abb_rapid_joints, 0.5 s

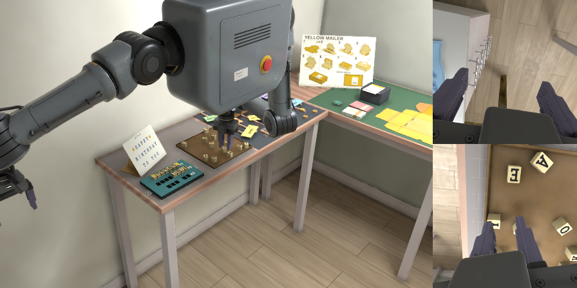R joints -14 0 24 100 -70 -84 -61, 297 -317 63, 0 1 -100, 96 29 0, 29. L joints 1 75 -21 96 -72 -17 96, 337 526 185, 0 0 -100, 0 -100 0, 94. Torso joints 746. Base. Camera -710 743 977, 60 -60 -53, -71 -71 0
T_ROB_R: MoveAbsJ [-13.8,-0.2,24.3,100.1,-69.6,-83.7,-61.2], vmax, fine, tool0;
T_ROB_R: g_MoveTo 29.1;
T_ROB_L: MoveAbsJ [1.3,75.1,-20.9,95.6,-72.0,-16.7,95.9], vmax, fine, tool0;
T_ROB_L: g_MoveTo 94.0;
Set_torso [746.2];
Set_base [0.0,0.0,0.0];

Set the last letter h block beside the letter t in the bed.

T_ROB_R: MoveAbsJ [-11.8,1.2,35.8,95.4,-67.5,-81.5,-79.8], vmax, fine, tool0;
T_ROB_L: MoveAbsJ [1.4,75.1,-20.9,95.5,-72.0,-16.7,95.8], vmax, fine, tool0;
Set_base [-0.3,0.0,0.0];
